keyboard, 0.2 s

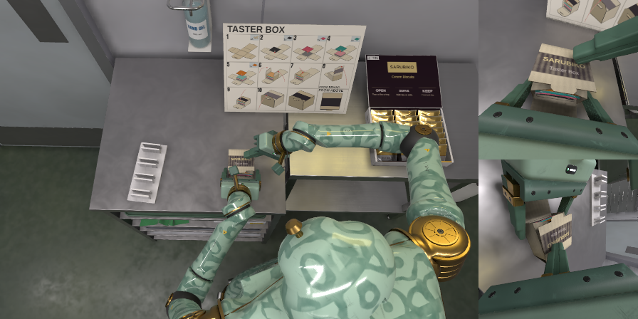R 28 1012 401, -71 71 3, -71 -71 1, 0. L 6 1069 360, 4 66 75, 100 0 -6, 92. Base. Camera 1934, 0 93 36, 100 0 0

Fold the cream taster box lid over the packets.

R> f6 s6 q1 L> x8
